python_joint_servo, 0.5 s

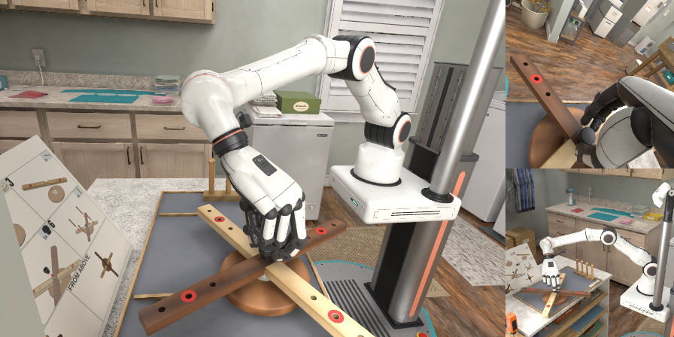R joints -31 48 58 0 108 -150, 543 422 96, 1 0 -100, -78 63 0, 32, tips 21 39 176, 34 93 178, 9 92 178, -14 57 94, -30 56 84. Torso joints 483. Camera 672 878 448, -17 -91 -39, -98 16 6
arm.servo_j([-0.533, 0.830, 1.015, -0.004, 1.883, -2.623])
arm.gripper.move(0.032)
arm.move_thumb(0.021, 0.039, 0.176)
arm.move_index(0.034, 0.093, 0.178)
arm.move_middle(0.009, 0.092, 0.178)
arm.move_ring(-0.014, 0.057, 0.094)
arm.move_little(-0.030, 0.056, 0.084)
torso.move(0.483)

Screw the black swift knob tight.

arm.servo_j([-0.533, 0.828, 1.019, -0.003, 1.881, -2.622])
arm.gripper.move(0.028)
arm.move_index(0.034, 0.085, 0.178)
arm.move_middle(0.009, 0.090, 0.178)
arm.move_ring(-0.014, 0.058, 0.093)
